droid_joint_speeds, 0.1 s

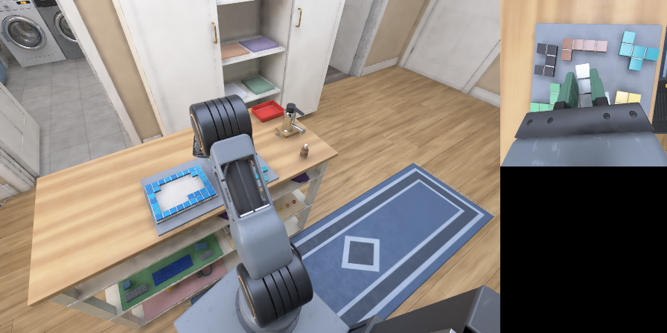R joints 17 41 101 -67 43 -56, 513 -263 879, 4 -67 -74, -100 -4 -1, 22. Torso joints 480. Base. Camera -1 113 1514, 50 -45 -74, -67 -74 0

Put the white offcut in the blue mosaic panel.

[0.03, -0.37, 0.37, -0.24, -0.55, -0.19, 0.87, -0.001, 0.000, 0.000, 0.00]
